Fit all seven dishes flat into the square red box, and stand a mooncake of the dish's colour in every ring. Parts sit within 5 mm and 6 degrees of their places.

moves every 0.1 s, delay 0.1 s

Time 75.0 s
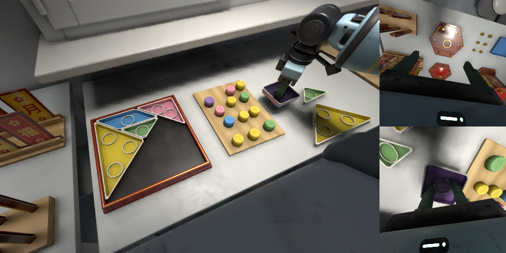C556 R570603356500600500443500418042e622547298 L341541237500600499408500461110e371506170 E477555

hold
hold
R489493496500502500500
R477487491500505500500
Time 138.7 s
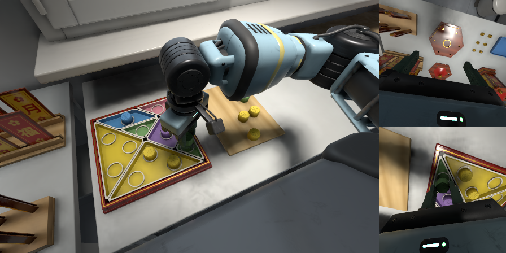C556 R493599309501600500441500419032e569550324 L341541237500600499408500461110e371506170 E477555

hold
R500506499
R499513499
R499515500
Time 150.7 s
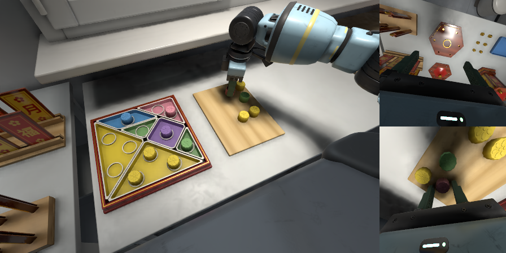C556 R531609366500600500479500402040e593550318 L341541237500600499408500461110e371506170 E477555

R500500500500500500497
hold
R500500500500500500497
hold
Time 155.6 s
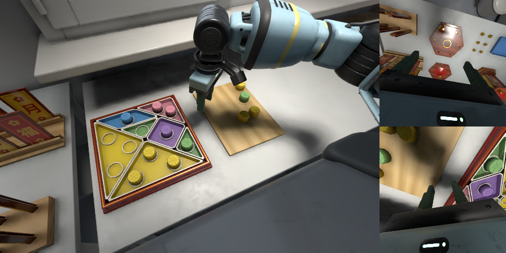C556 R510599339500600500455500411043e582547322 L341541237500600500408500461110e371506170 E477555

R557501493499485500500e550497477
R552502494500486499500
R540507495500490499500
R526510497499493500500
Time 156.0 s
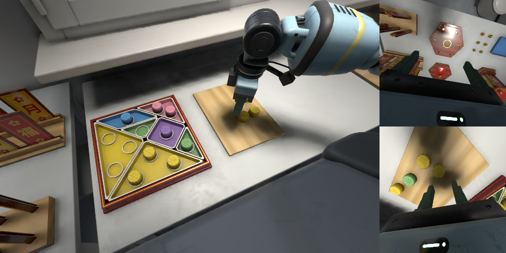C556 R533600337500600500474500403043e605546312 L341541237500600500408500461110e371506170 E477555

R513507498
hold
R500500500
hold
R500501500
R500506501501500500500
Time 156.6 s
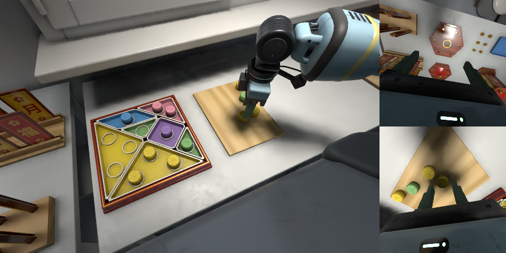C556 R538602336500600499479499402043e611547308 L341541237500600500408500461110e371506170 E477555

R499511501
R500513500
R500512500
R500508501
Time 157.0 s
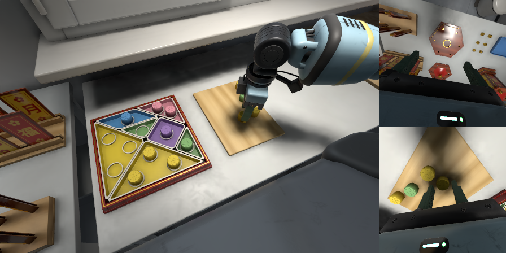C556 R538606336500600500479500402043e610548308 L341541237500600499408500461110e371506170 E477555

R500504500
hold
hold
R500500500500500499497
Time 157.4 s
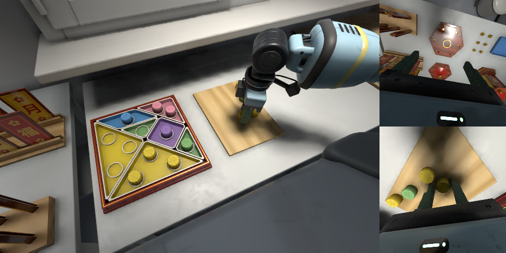C556 R538608336500600500479500402043e610549308 L341541237500600499408500461110e371506170 E477555

R500500500500500499496
hold
R500500500500500500497
hold
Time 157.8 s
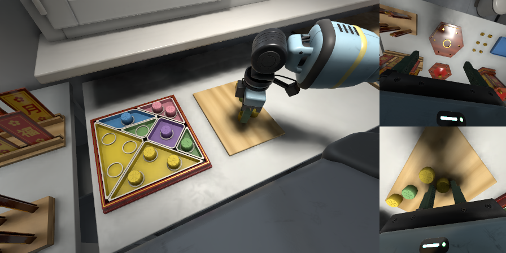C556 R538608336501600500479500402039e610549308 L341541237500600499408500461110e371506170 E477555

R500500500500500500497
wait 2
R500500500500500500497
hold
R500500500500500500496
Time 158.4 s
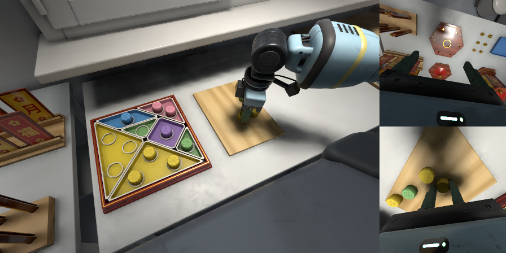C556 R538608336501600500479500402032e610549308 L341541237500600499408500461110e371506170 E477555

R500500500500500500509
R500500500500500500497
R500500500500500500509
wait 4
R500487500
R497474499
R481470494
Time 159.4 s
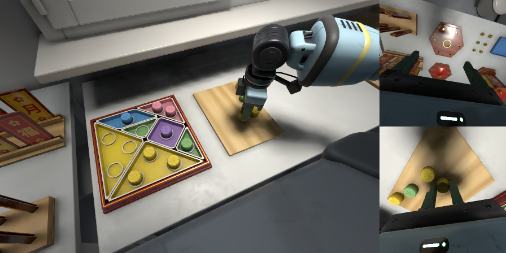C556 R538605336501600500479500402032e610548308 L341541237500600499408500461110e371506170 E477555

R463475488e473492519
R450485485500500500500e461495524
R445495483e454501524
R444500483500500501500e451503521
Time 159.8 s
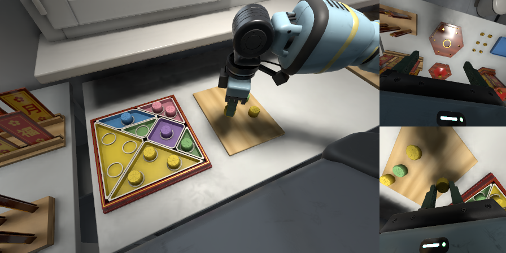C556 R521596331501600500479500402032e600545315 L341541237500600499408500461110e371506170 E477555

R444500483e450502518
R444500482e447500515
R444500482
R444499483
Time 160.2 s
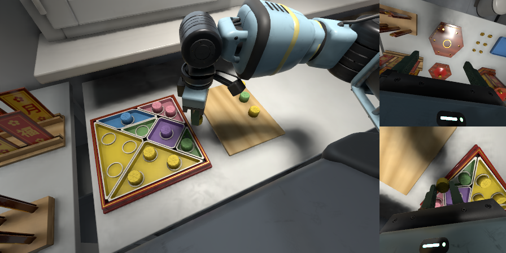C556 R497596323501600500479500402032e577546324 L341541237500600499408500461110e371506170 E477555

R444500483
R445500483500500501500
R445500482e445500494
R447501483e448498491
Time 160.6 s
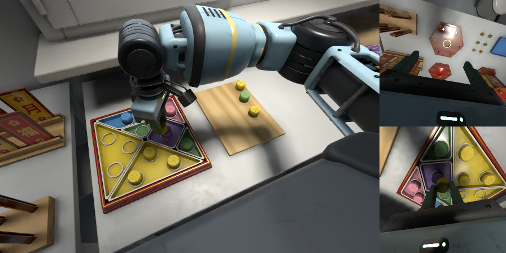C556 R473596316500600500479500402032e552547325 L341541237500600499408500461110e371506170 E477555

R451503484e452499488
R463508488e465502489
R475510493
R489507497
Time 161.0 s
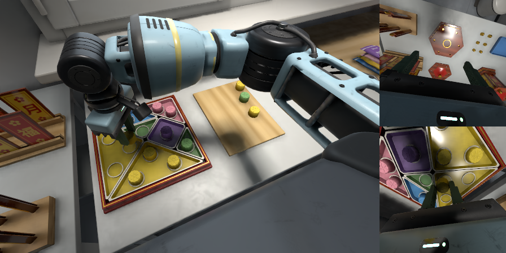C555 R454598310500600500479500402032e532547320 L341541237500600499408500461110e372506170 E477555

R497502499
hold
hold
R501507500
R501513500
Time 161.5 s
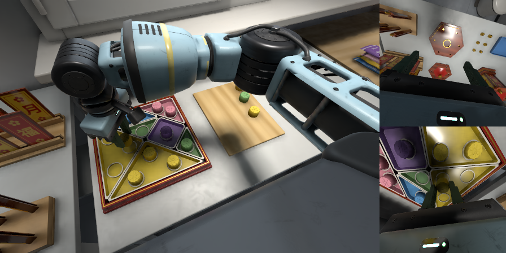C556 R452599309500600500479500402032e529548319 L341541237500600499408500461110e371506170 E477555

R501515500
R500514500
R500511500
R500506500500500500510
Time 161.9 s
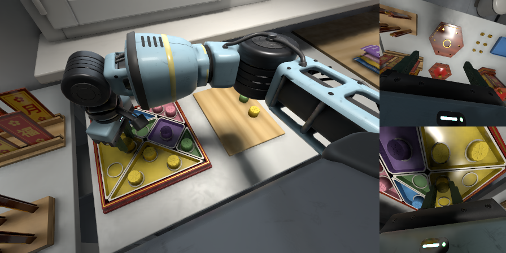C556 R452605309500600500479500402032e529551319 L341541237500600499408500461110e371506170 E477555

R500503500500500500508
hold
hold
hold
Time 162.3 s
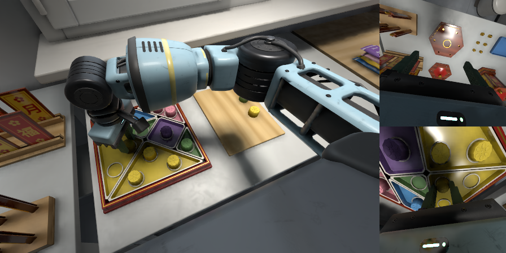C556 R452607309500600500479500402032e529552319 L341541237500600500408500461110e371506170 E477555

hold
hold
hold
R505488502
R512477507500500500504
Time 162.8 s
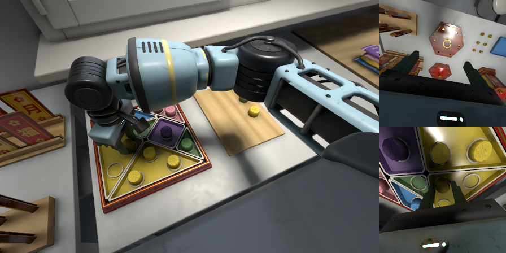C556 R452607309500600500479500402040e529552319 L341541237500600499408500461110e371506170 E477555

R529479517
R546489525e548492514
R555496530e558494513
R556499530
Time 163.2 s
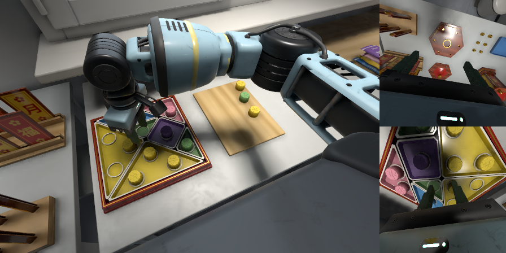C556 R464600316500600501479500402044e542548323 L341541237500600500408500461110e371506170 E477555

R556500529
R556500530
R556501530
R556501530e552497492
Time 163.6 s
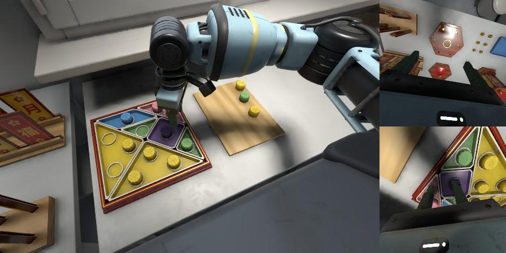C556 R489599329499600500479500402044e566548325 L341541237500600500408500461110e371506170 E477555

R555500530e547494490
R555500530e546495487
R556501530e543496485
R555500530
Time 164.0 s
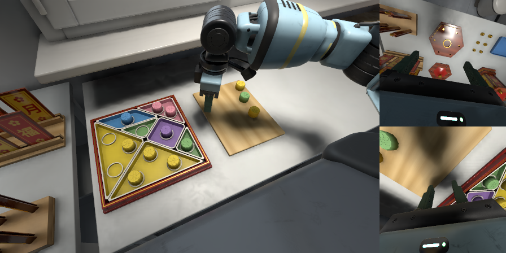C556 R513599342499600500479500402044e588547321 L341541237500600500408500461110e371506170 E477555

R554501529
R549503526
R538507520
R524509513
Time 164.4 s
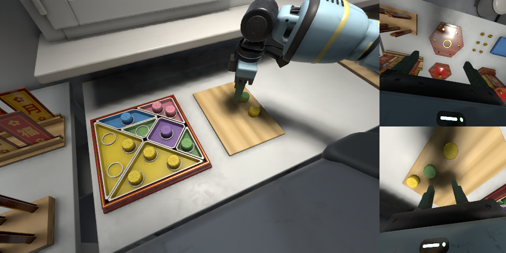C556 R536600354499600500479500402044e602546314 L341541237500600500408500461110e371506170 E477555

R512507507
hold
hold
hold
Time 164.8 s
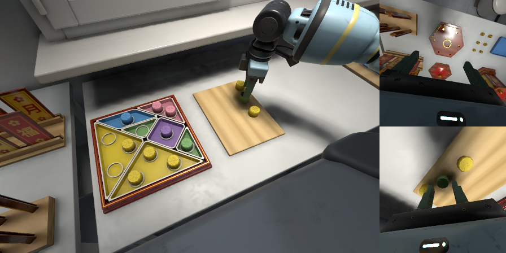C556 R543603358499600500479500402044e606547312 L341541237500600500408500461110e371506170 E477555

hold
R500506500499500500500
R500511500499500499500
R501513500
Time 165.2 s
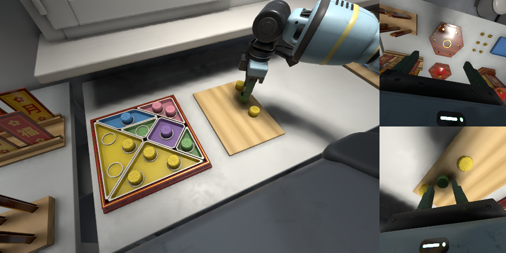C556 R543604358499600500479500402044e605547312 L341541237500600500408500461110e371506170 E477555

R500511500
R500507500
R500503500
R500501500
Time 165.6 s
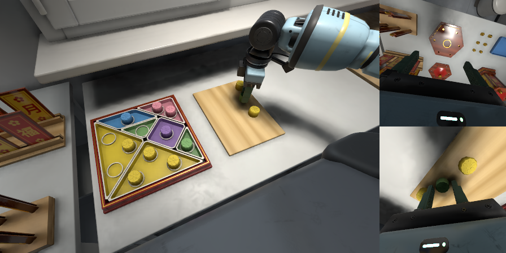C556 R543608358500600499479500402044e605549312 L341541237500600499408500461110e371506170 E477555

hold
R500500500500500500497
R500500500500500500496
hold
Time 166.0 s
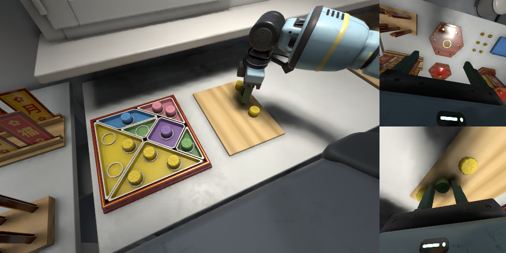C556 R543608358500600499479500402040e605549312 L341541237500600499408500461110e371506170 E477555

R500500500500500500497
hold
R500500500500500500497
hold
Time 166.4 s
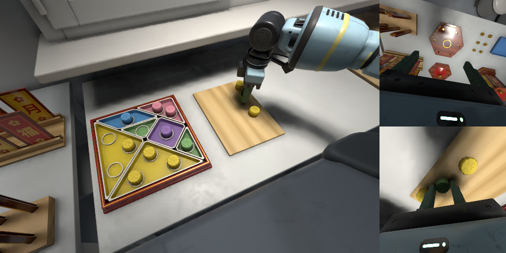C556 R543608358500600499479500402034e605549312 L341541237500600499408500461110e371506170 E477555

R500500500500500500497
hold
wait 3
R500486500
R497473499e500488501
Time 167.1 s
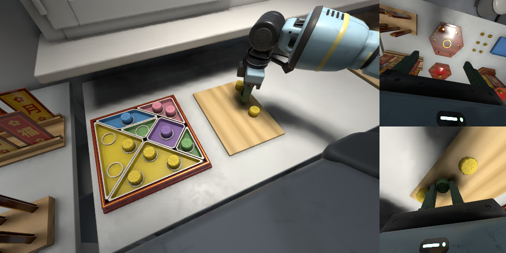C556 R543608358501600499479499402032e605549312 L341541237500600499408500461110e371506170 E477555

R482470492e492487506
R464475485e481491512
R451485480e473497515
R447494478e468499516
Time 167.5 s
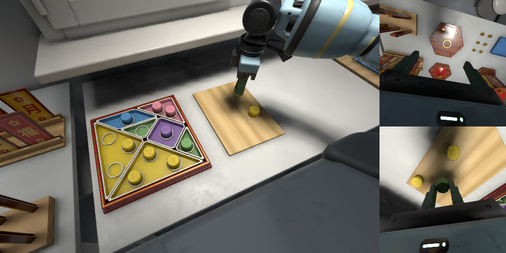C556 R532596354500600500479500402032e601545315 L341541237500600499408500461110e371506170 E477555

R446500477
R446500477500500501500
R445500477
R445500477
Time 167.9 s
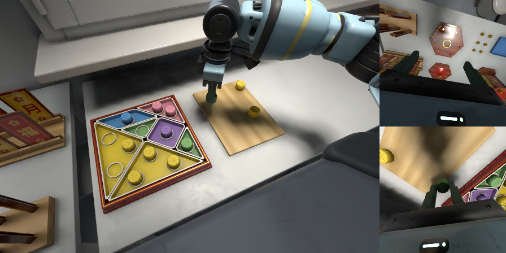C556 R509596343500600500479500402032e585545321 L341541237500600499408500461110e371506170 E477555

R446500477e454500508
R446500477e452499505
R446500478e451499502
R446501477e449500499
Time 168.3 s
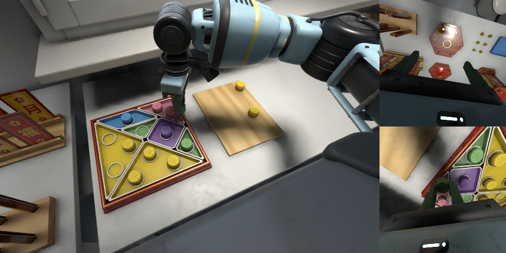C556 R485596333500600500479500402032e565546325 L341541238500600499408500461110e371506170 E477555

R448501478e450500496
R452503480e454501493
R464507485
R476510489
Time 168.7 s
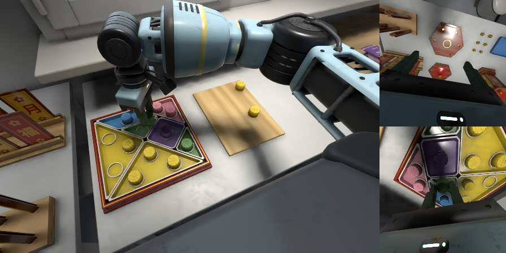C556 R463597324500600500479500402032e543546324 L341541237500600499408500461110e371506170 E477555

R488507495
hold
hold
R501500500
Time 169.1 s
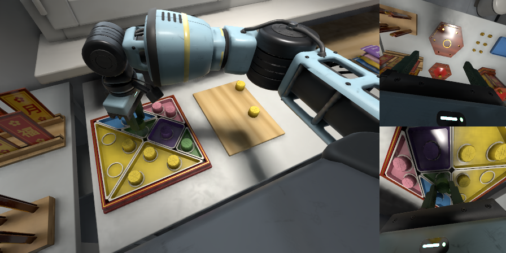C556 R459599322500600500479500402032e536547322 L341541237500600499408500461110e371506170 E477555

R501501500
R500507501
R500513501
R500516501
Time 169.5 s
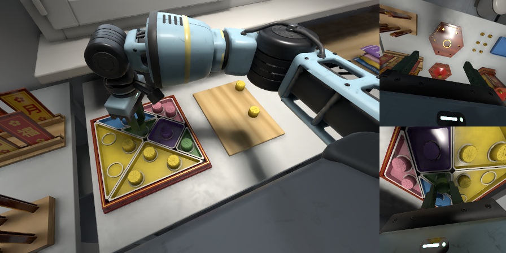C556 R459601323500600500479500402032e537548322 L341541237500600500408500461110e371506170 E477555

R500515501
R500511500
R500506499500500500508
hold
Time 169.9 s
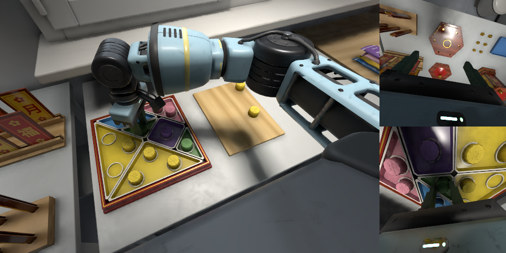C556 R459607323500600500479500402032e537551321 L341541237500600500408500461110e371506170 E477555

R500501500
hold
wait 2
R505488501
R513477503501500500503
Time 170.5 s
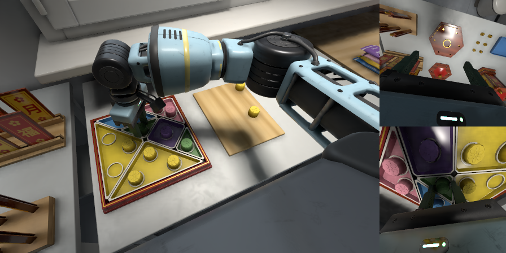C556 R459607323500600500479500402040e537552321 L341541237500600499408500461110e371506170 E477555

R533479507e533487509
R553489511e552492510
R563496514e562497507
R564499514e563498502
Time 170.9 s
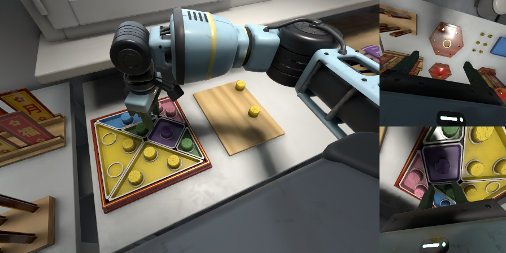C555 R473600326500600501479501402043e550548325 L341541237500600500408500461110e371506170 E477555

R563500513
R563500513
R563500513
R563500513
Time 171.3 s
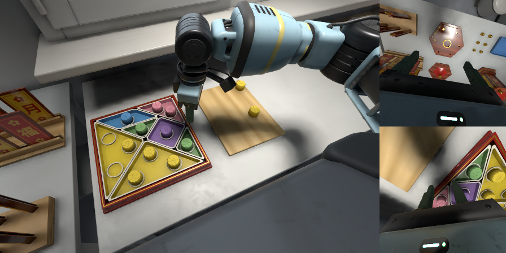C556 R500599331499600501479500402043e578547323 L341541237500600500408500461110e371506170 E477555

R563500513e555495478
R563500513e551493475
R560501513e547494473
R555503511
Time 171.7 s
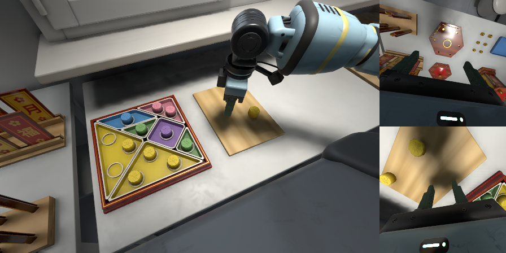C555 R527599337499600500479500402043e602546314 L341541237500600500408500461110e371506170 E477555

R542506509
R528510506
R514507503
R505503501
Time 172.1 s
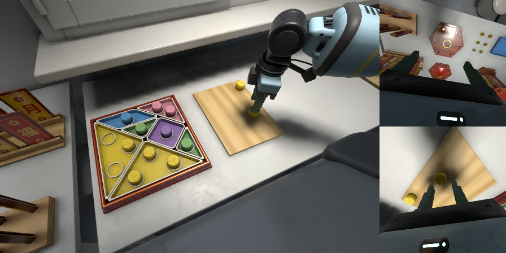C556 R546602341499600500479500402043e615545305 L341541237500600500408500461110e371506170 E477555

hold
hold
R499506500
R499511500500500499500
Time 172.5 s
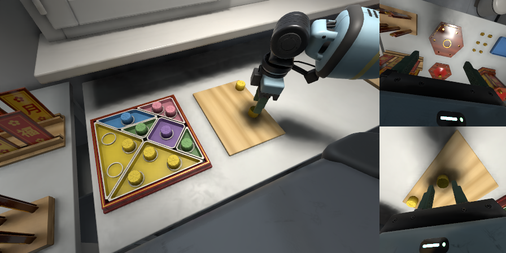C556 R548603341500600500479500402043e616545304 L341541237500600500408500461110e371506170 E477555

R500513500
R500511500
R500507499
R500503500
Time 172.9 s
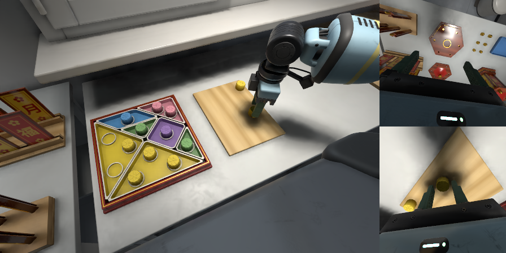C556 R548607341500600500479500402043e615547304 L341541237500600499408500461110e371506170 E477555

hold
hold
R500500500500500500497
R500500500500500500496
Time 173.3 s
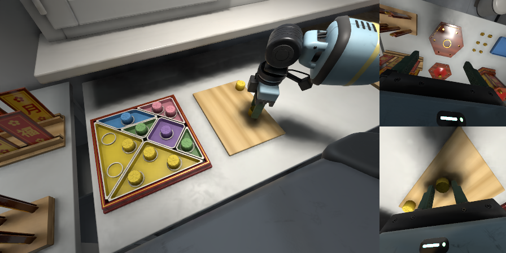C556 R548608341500600500479500402043e615547304 L341541237500600499408500461110e371506170 E477555

hold
R500500500500500500497
hold
R500500500500500500497
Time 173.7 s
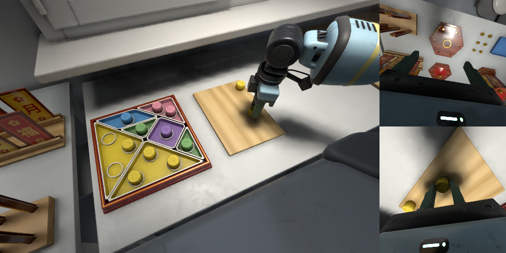C556 R548608341500600500479500402036e615547304 L341541237500600499408500461110e371506170 E477555

hold
R500500500500500500497
hold
hold
R500500500500500500496
R500500500500500500509
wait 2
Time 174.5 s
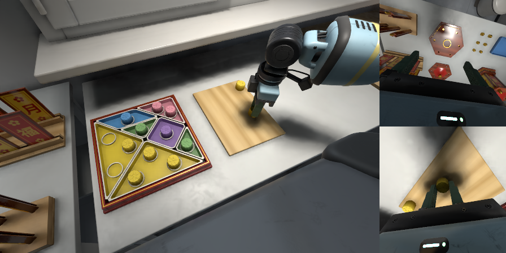C556 R548608341500600500479500402031e615547304 L341541237500600499408500461110e371506170 E477555

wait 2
R500485500
R497472498
R479470490
R459477481e476492520
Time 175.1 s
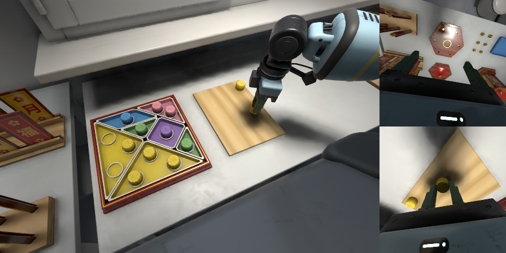C556 R547602341500600500479500402031e615546304 L341541237500600499408500461110e371506170 E477555

R447487475
R444495473
R443500472
R443500473
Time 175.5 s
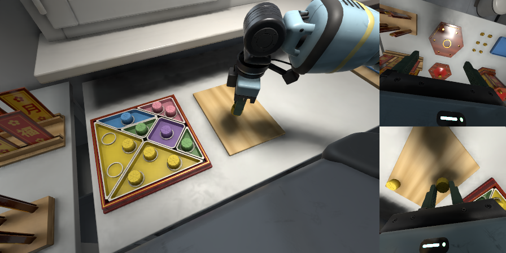C556 R527596331501600500479501402031e602544314 L341540237500600499408500461110e372506170 E477555

R442500473500500501500e447502520
R441500472e444499517
R442500472500500501500
R443500472
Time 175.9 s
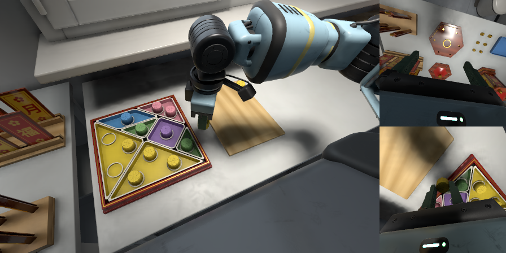C556 R501596319501600500478500402031e578545323 L341541237500600499408500461110e371506170 E477555

R443500473
R443500473
R443500472e440498493
R443500472e441497488
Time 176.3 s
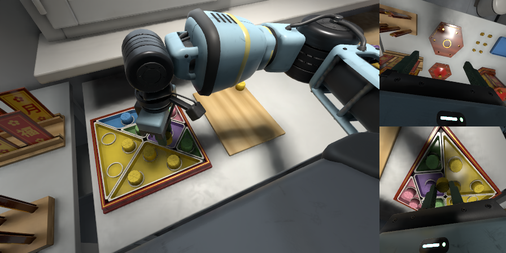C556 R476596307501600500478500402031e551547325 L341540237500600499408500461110e371506170 E477555

R445500473e444499484
R450502475499500501500e450501482
R461507481e463503484
R475510488
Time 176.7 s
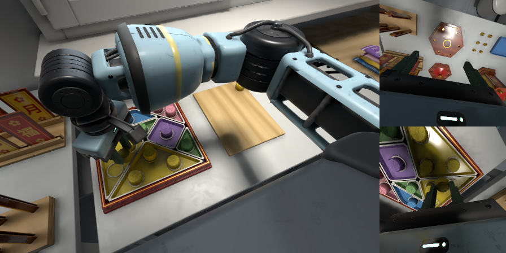C555 R453596295501600500478500402031e527546318 L341541237500600499408500461110e371506170 E477555

R488508495
hold
hold
hold
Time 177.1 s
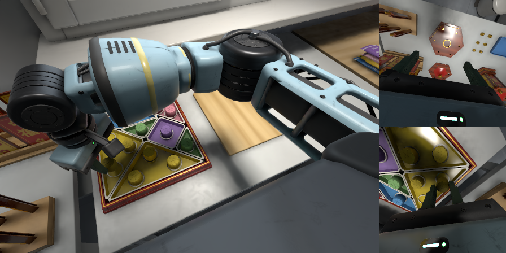C556 R446599292500600499478499402031e520548315 L341541237500600499408500461110e371506170 E477555

R500506500
R500513500
R500516500
R500514500
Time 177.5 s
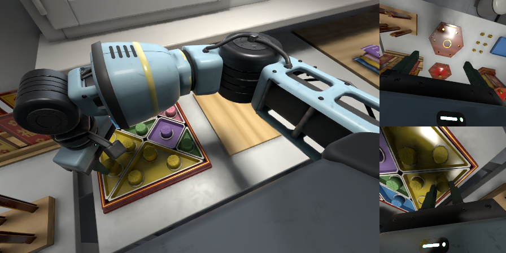C556 R446602292500600499478499402031e520549315 L341541237500600500408500461110e371506170 E477555

R500510500
R500506500500500500510
R500503500500500500508
hold
